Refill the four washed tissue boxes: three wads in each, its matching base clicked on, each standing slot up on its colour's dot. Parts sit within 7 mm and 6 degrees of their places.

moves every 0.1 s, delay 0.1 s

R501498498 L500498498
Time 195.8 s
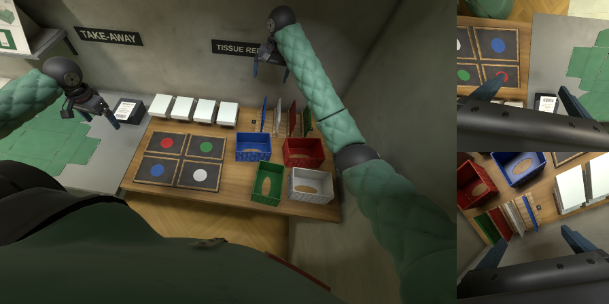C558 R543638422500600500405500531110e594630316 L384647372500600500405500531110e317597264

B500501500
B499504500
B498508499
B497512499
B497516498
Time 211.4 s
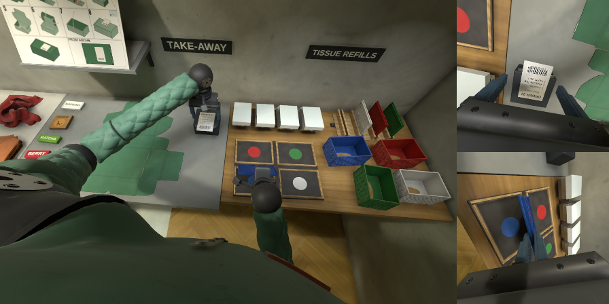C558 R529678336504570571504429570008e545678178 L475673403500600500401500511100e378641327

R500516499e502501501
R500513499e503501501
R501509499500501501500e501501502
R501508498500501501522
R501504499500500500500
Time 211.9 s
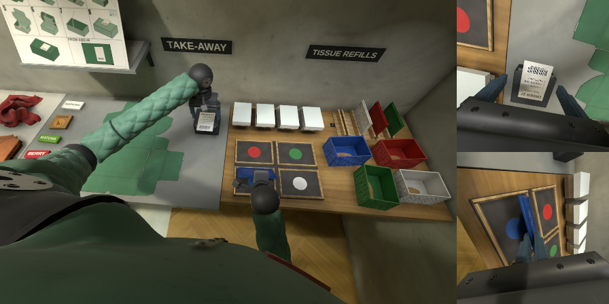C558 R528685336505571570504430571008e546678177 L475673403500600500401500511100e378641327

hold
hold
R500500498
R500507492
R500515487
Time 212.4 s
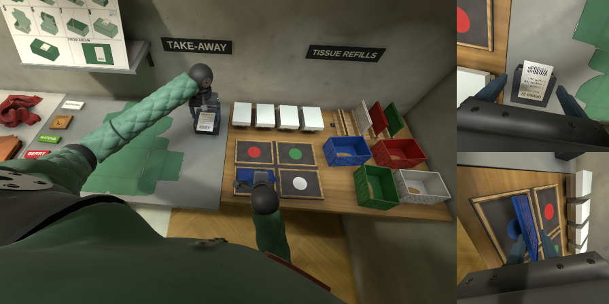C558 R528687336505571570504430571030e546678176 L475673403500600500401500511100e378641327

R500518486
R500517488e504497490
R500515490
R500513492
R500507495
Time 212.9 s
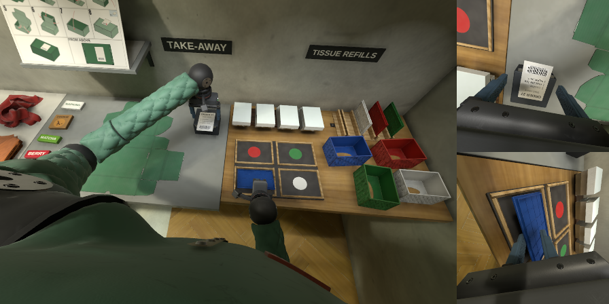C558 R528696330505571570504430571030e547675168 L475673403500600500401500511100e378641328

R501502498
hold
hold
R500489489
R502479482500499500506
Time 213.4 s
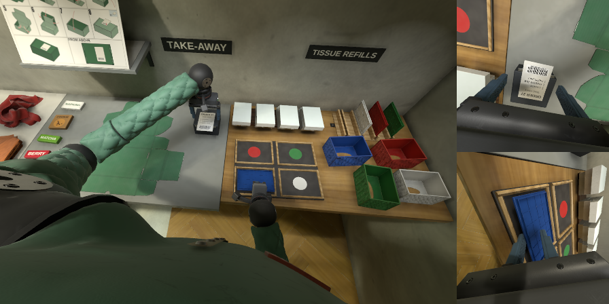C558 R528698329505571570504430571030e547675168 L475673403500600500401500511100e378641327

R513474486498496498500e522501500
R526473497496492497500e543509518
R538479514495488496500
R543487526494486495500
R545490532494486494500e563510556
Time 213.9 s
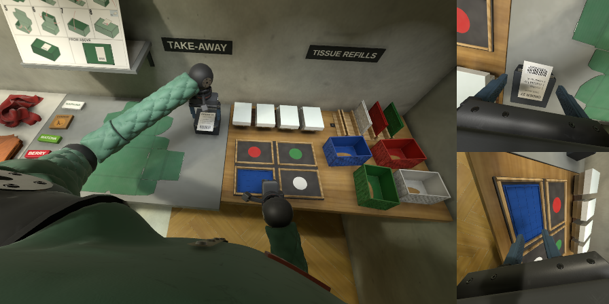C558 R540686329499575566492434575036e569678176 L476673403500600500401500511100e378641328

R544490532494486495500e563504556
R543490530494486495500e559499553
R544489530494486495500e557494553
R544489530494486495500e555490552
R546490531494486495500
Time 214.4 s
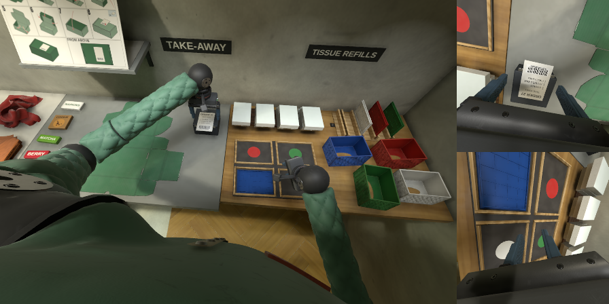C558 R560682343492582557468444576036e594678196 L475673402500600500401500511100e377641327

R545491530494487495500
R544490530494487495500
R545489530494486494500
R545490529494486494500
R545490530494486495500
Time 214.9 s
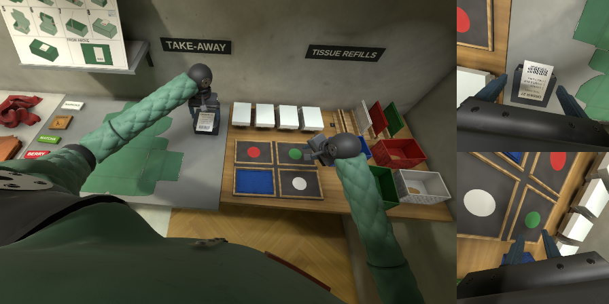C558 R583678360487589544445457571036e618669219 L474673402500600500401500511100e376641326

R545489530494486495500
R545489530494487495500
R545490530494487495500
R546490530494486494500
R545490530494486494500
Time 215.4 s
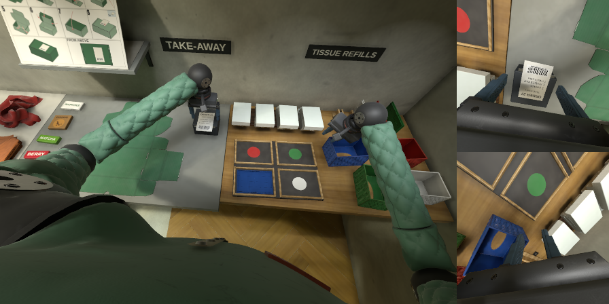C558 R607673376486594530425470559036e635656239 L474673402500600500401500511100e376641326

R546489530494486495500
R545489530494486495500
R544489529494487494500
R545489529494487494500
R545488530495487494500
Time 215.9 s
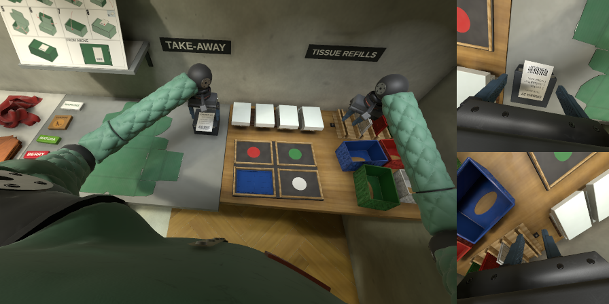C558 R631668392490598516409484540036e645641259 L474673402500600500401500511100e375641326

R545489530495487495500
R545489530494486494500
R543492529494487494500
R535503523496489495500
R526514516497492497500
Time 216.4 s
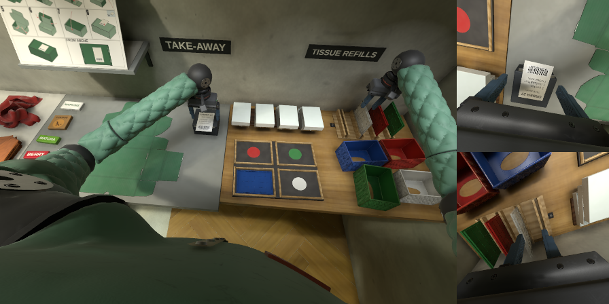C558 R657664409497600502401497515036e647621283 L474673401500600500401500511100e375640325

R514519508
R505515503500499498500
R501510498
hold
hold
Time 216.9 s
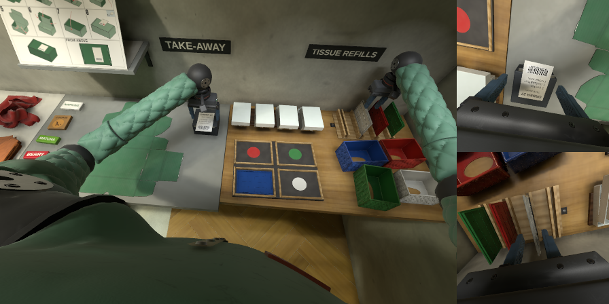C558 R662672413500600500400500510036e645620286 L474673401500600500401500511100e375640325

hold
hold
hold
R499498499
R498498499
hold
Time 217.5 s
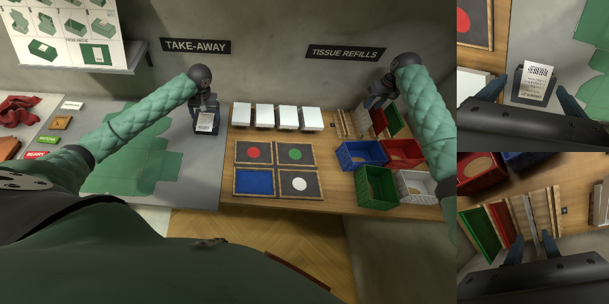C558 R662672413500600500400500510036e645620286 L474673401500600500401500511100e375640325

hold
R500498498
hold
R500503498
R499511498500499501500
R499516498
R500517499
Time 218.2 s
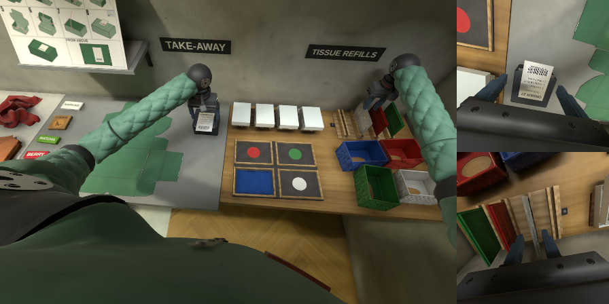C558 R662675413499600500400499509036e644621286 L474673401500600500401500511100e375640325

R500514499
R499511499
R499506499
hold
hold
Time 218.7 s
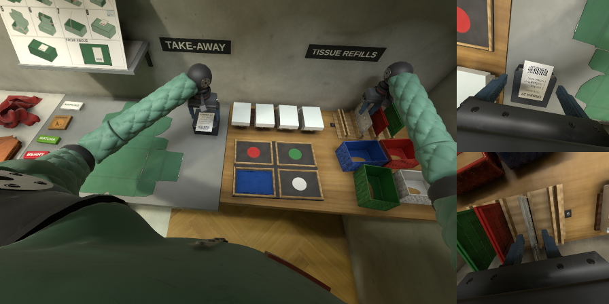C558 R662681413499600500400499509036e643623286 L474673401500600500401500511100e375640325

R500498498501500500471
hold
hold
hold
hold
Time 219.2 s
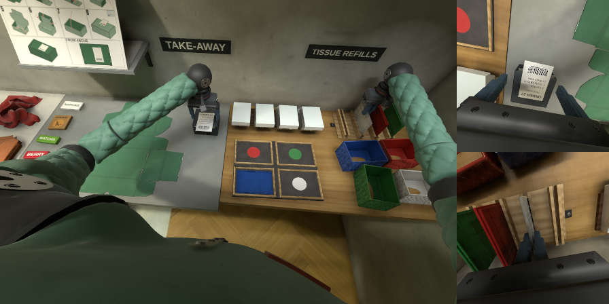C558 R662682413500600500400500509008e643623286 L474673401500600500401500511100e375640325

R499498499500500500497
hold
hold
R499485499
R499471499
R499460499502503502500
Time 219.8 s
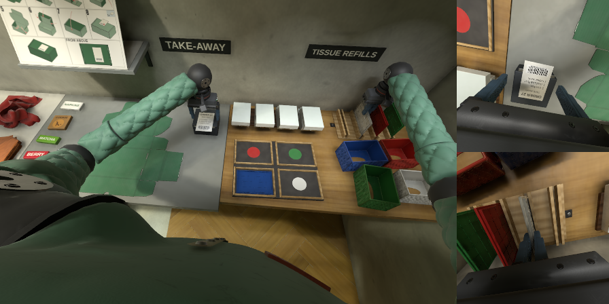C558 R662680412500600500400500509008e643622286 L474673401500600500401500511100e375640325

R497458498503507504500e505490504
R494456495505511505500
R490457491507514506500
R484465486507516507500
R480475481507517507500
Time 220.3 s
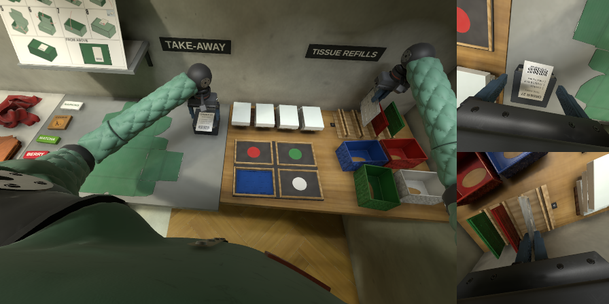C558 R659658411494600508403493524008e649621281 L474673401500600500401500511100e375640325

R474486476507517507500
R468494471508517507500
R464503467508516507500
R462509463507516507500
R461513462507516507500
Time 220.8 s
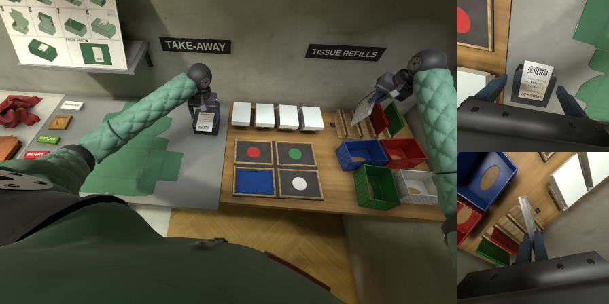C558 R645652399488596525416477550008e648635263 L474673401500600500401500511100e375640325

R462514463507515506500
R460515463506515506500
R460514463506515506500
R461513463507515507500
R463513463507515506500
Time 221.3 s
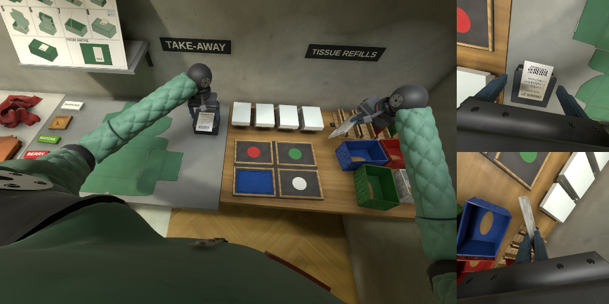C558 R624660380487591540437461567008e639653239 L474673402500600500401500511100e375641326

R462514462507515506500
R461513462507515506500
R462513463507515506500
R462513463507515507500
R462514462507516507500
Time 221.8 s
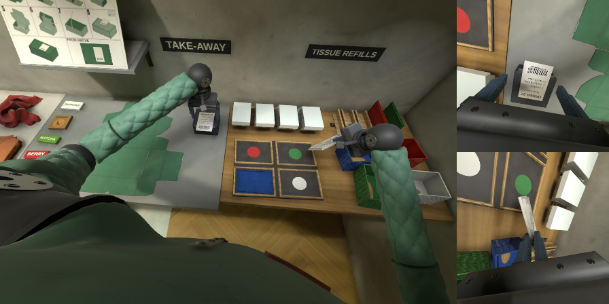C558 R604667361491583555462446575008e622667214 L474673402500600500401500511100e376641326

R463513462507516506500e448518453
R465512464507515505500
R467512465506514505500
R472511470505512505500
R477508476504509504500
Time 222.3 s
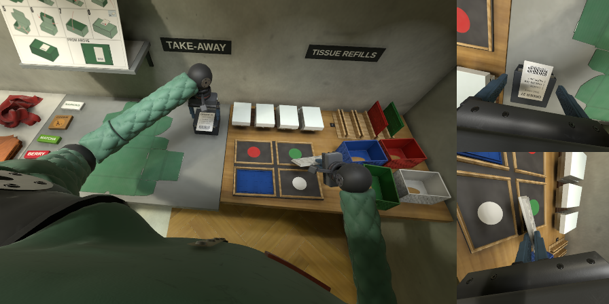C558 R585674342499575566490434574008e594676187 L475673402500600500401500511100e376641327

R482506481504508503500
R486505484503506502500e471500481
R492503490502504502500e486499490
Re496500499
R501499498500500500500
